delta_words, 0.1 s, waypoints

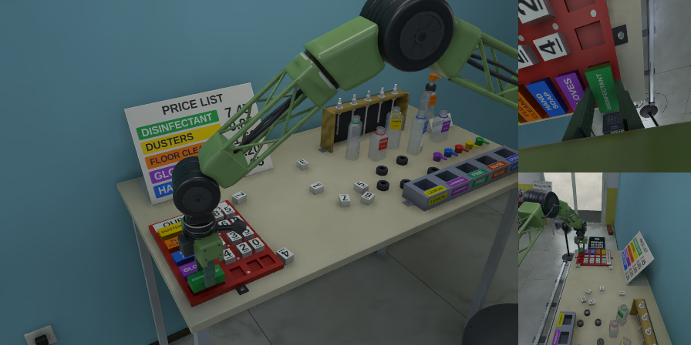R -127 687 677, 0 100 0, 49 0 -87, 32. Base. Camera 1540, -1 52 85, 100 2 0

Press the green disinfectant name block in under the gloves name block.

R down 23 tipaway 0 close 32 B500500501
